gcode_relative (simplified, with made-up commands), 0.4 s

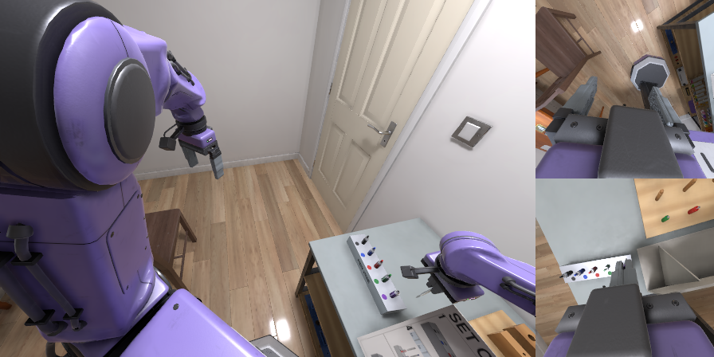R 484 -266 222, 19 -26 -95, -79 -61 1, 4. L 382 411 422, 0 0 -100, 0 -100 0, 94. Base. Camera 122 43 758, 63 37 -68, 51 -86 0

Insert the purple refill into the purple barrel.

T1 G91 G1 X0.3 Y17.9 Z-11.7 A0.0 B0.0 C0.0 S0.5
